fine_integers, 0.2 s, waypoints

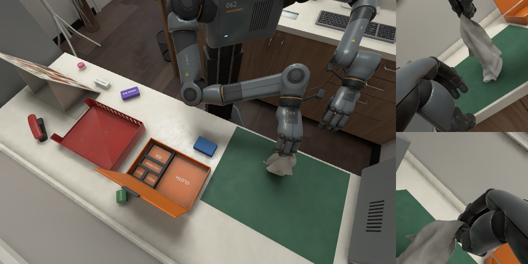R 581 -4 217, 32 -12 -94, 86 -37 35, 0, tips 18 47 119, 25 61 125, 6 59 124, -13 54 121. L 489 223 148, 20 -17 -97, -75 61 -26, 36, tips 17 -21 123, 26 -73 125, 6 -73 125, -15 -73 121. Base. Camera 747 -298 800, -45 5 -89, 22 97 -5
58119,-437,21688,23651,15712,2923,0,1818,4726,11947,2478,6128,12497,560,5869,12439,-1317,5372,12083,48931,22284,14823,-12863,27257,-3578,3618,1669,-2050,12331,2593,-7325,12465,560,-7310,12489,-1494,-7335,12134,0,0,0

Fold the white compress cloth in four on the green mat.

59936,-1991,18875,24250,15622,2557,0,2149,6957,10713,2279,3920,11566,560,4849,11948,-1328,5389,12085,48921,22298,14825,-12865,27260,-3578,3600,1677,-2074,12332,2559,-7268,12461,560,-7315,12486,-1467,-7342,12130,-2,0,-1
